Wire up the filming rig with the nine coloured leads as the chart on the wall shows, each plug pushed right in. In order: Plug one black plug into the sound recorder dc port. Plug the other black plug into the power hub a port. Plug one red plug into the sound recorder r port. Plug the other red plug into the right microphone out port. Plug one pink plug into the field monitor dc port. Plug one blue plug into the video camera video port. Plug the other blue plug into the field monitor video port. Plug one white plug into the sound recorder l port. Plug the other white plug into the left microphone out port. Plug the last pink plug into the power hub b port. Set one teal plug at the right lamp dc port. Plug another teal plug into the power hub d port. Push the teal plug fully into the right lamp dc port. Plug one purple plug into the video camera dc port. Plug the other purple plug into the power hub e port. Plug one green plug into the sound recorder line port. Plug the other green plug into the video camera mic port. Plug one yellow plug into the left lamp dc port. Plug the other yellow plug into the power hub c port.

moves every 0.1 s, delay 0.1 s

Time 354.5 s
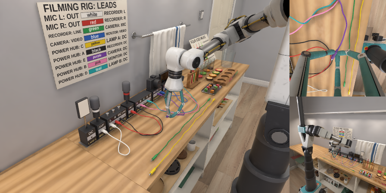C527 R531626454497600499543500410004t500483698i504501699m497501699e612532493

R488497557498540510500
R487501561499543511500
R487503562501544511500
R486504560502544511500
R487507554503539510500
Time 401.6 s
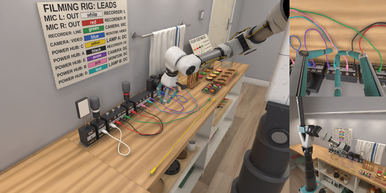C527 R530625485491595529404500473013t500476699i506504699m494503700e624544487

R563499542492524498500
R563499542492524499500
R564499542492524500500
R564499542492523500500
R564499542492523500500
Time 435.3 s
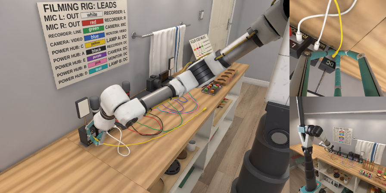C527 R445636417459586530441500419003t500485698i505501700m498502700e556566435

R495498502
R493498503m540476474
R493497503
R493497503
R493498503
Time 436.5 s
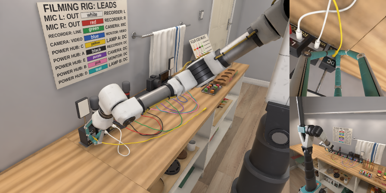C527 R443635418459586530441500419003t500484698i506501701m499502699e555565435

R501499499t500514496i476488489m519488490
R501499499t500513496i478489489m518488490
R501499499t500512497i479490490m517489491
Rm517489492
Rt500511497i480490491m516490492
Ri480491491
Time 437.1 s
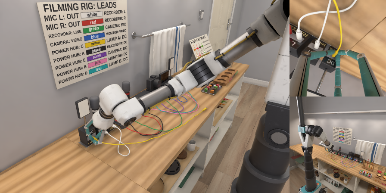C527 R444635418459586530441500419004t500483699i506501701m498502700e555566435

Ri481491491
Rt500496500i501502499m497501500
Rt500497499
Ri500502499
Rt500496499
Rt500495501m499500499
Rt500497501
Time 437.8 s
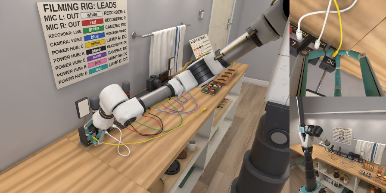C527 R444635418458586530441500419012t500477698i507504700m495504700e556566435

Rt500499501
Rt500500501
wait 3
R501497497
R502493496
R505485493e499497505
R509479491500501500500e501497508
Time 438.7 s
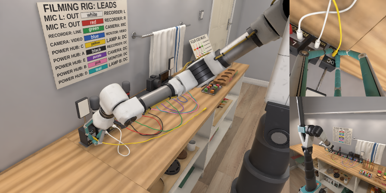C527 R444633417458586530441500419013t500476700i506504700m494504699e556565436

R517476489500503499500
R525478490499506498500
R533482498498512497500
R540487509496519496500
R547492523495522495500
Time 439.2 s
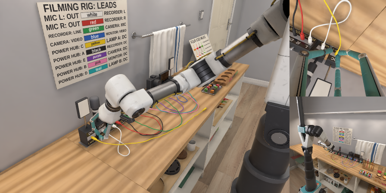C527 R457625416465588533431500428013t500476700i506504700m494504699e560568439

R554497533495523495500
R558499538495522495500
R560500540495522495500
R560499541495521496500e542510522
R560500541495521496500e545508522
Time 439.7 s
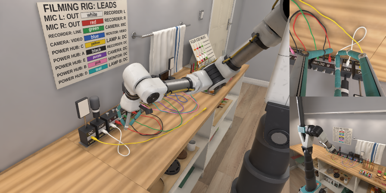C527 R484624433483593533411499455013t500476700i506504700m494504699e577574447

R560500541494521497500e547507521
R561500541494522497500
R561499541494522498500
R561499541494521498500
R560500541494521498500
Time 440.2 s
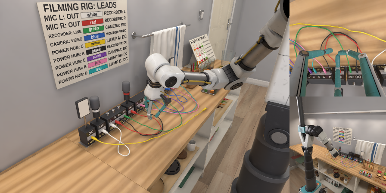C527 R513625452496596527401499487013t500476700i506504700m494504699e601577455

R561500542494521499500
R561500542494521499500e558488519
R561499542494521500500e562471534
R561499542494521500500e564460538
R561499542494521501500e566460529
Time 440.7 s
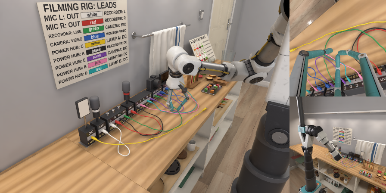C527 R541626471504598517402500521013t500476700i506504700m494504699e628569467

R562499541494521502500
R562499541494521502500
R562500541494521502500
R560501540494521503500
R553506535495519503500
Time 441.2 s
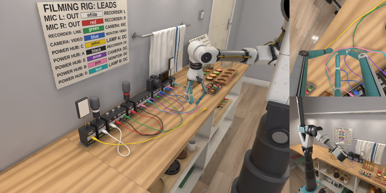C527 R570626489504600506414500552013t500476700i506504700m494504699e657551472

R544511529496518503500
R532514521497514502500
R522513514498511502500
R512508507
hold
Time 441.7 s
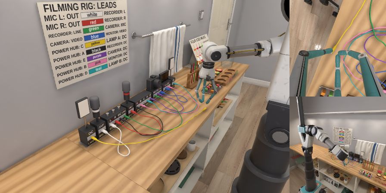C527 R584632499500600500427500569013t500476700i506504700m494504699e669542470

hold
hold
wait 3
R499498498
hold
hold
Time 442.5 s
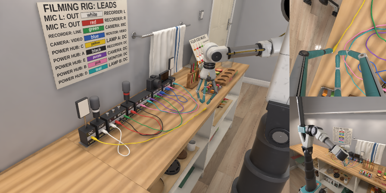C527 R584632499500600500427500569013t500476700i506504700m494504699e669542470

hold
R500505498
R500511498
R500518497500501500500
R500522497
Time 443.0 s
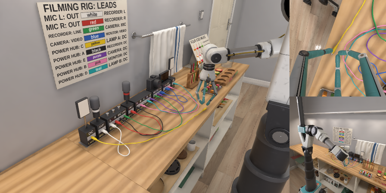C527 R584635499500600500427500569013t500476700i506504700m494504699e669543470

R500522498
R500519498
R500513499
R500509499
R500504499
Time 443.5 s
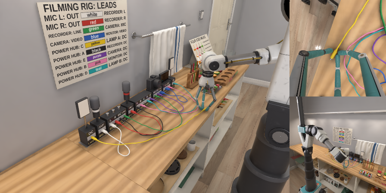C527 R583644498500600500428500569013t500476700i506503699m494504699e667549467

Rm501500500
Ri499500500m501500501
Rt500499500m502499501
Rm503499501
Rt500503500i498500500m502499500
Rt500505500i496499500m503499500
hold
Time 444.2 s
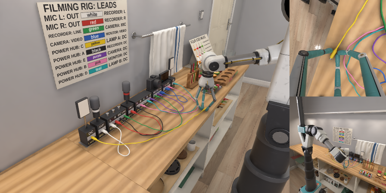C527 R583644499500600501428500569012t500476699i506502699m495503700e667549467

Rt500505500
Rt500505500m503499500
Rt500503499i495499498m505498498
Rt500508497i487494495m513493495
R501500498t500513495i480489490m520489490
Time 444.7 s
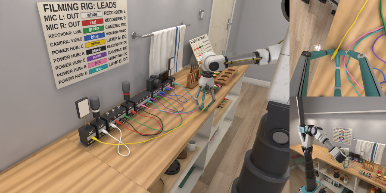C527 R583644499500600501428500569007t500481699i505502699m495503700e667549467

R501494498t500515495i479488490m521488490
R500484498i479488490m521488490
R499474498i479489490
R500472498
R500476498
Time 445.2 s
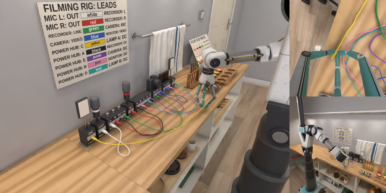C527 R583637498500600500428500569004t500483698i504501699m496501699e668545469

R501485499
R500493499
hold
hold
R497493498500497500500
R492486498501494499500
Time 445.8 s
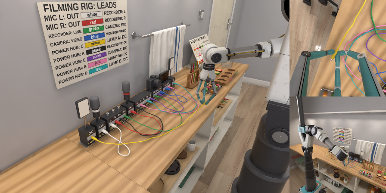C527 R583634498500600500428500569004t500483698i504501699m496501699e669543470

R485477497502489499500
R478474496502484498500
R467478494503476497500
R455486493505469497500
R445495491506463498500
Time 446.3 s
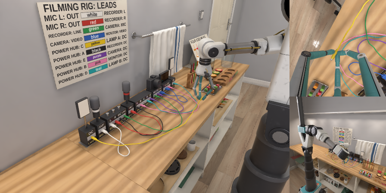C527 R574625497503600504413500549004t500483698i504501699m496501699e659545475

R440499491507460498500
R438501490508458499500
R438501490508458500500t500514495
R439501490508458501500
R440502491508458502500
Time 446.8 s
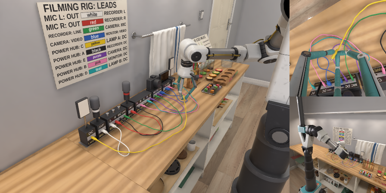C527 R546625495499599516401501487004t500483698i504501699m496501699e636556477

R440502491507458504500
R442503492506459505500
R449507493505465505500
R456512494504472504500
R464518496503479503500
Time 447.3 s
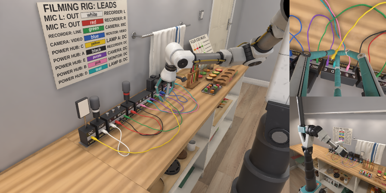C527 R521627492484597520424500435004t500483698i504501699m496502699e624558478

R470520498502485503500
R477519502502491502500
R482515505
R486511506
R491507505
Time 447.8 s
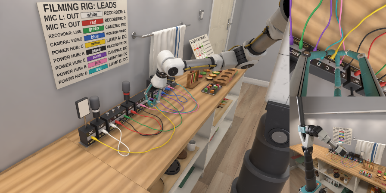C527 R507635492477595518440501420004t500483698i504501699m496502699e615560476

R495503502500500501500
hold
R500499499
hold
hold
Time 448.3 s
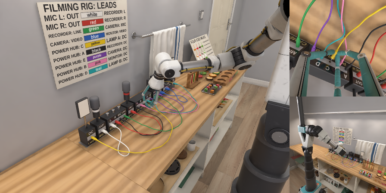C527 R504638494476595518440500420004t500483698i504501699m496502699e613561475

hold
R499499500501500501500
R498499501502500502500
R497499502502500502500
R496499502502500503500
R496499502
R497499501
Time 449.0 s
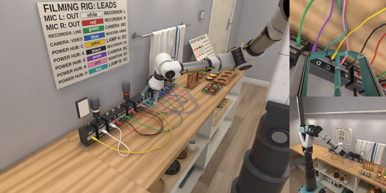C527 R503638495473594520440500420004t500483698i504501699m496502699e613562475

hold
R499498500
R499498500
hold
hold
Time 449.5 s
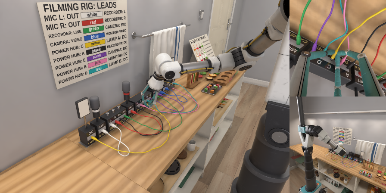C527 R502638496472594521440500420004t500483698i504501699m497502699e613562475

hold
hold
R499497499500499499500
R499496499
R499495500500499499500
R499495500
